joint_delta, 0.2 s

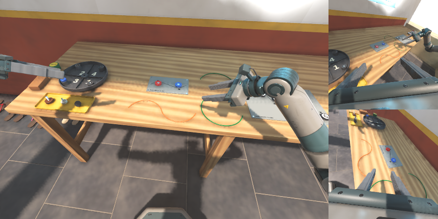R joints 32 43 -21 126 -118 77 -14, 609 -185 137, 53 55 -65, 82 -53 22, 56. L joints 28 56 10 106 -74 89 -7, 564 380 267, 39 -76 -53, -68 -62 39, 128. Torso joints 660. Camera 132 2 581, 65 1 -76, 1 -100 0

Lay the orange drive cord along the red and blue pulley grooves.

R501398440532324558663484 L499500501500500500499500
